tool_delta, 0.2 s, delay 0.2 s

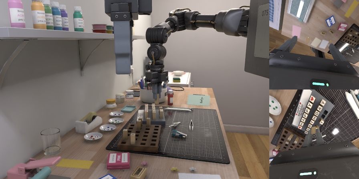R 102 264 1038, 0 100 -1, 77 1 64, 14. L -16 35 378, 0 100 0, 2 0 100, 110. Base. Camera 1106, 0 22 98, 100 2 0

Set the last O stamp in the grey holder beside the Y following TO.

R523548508500500580496 L500500500
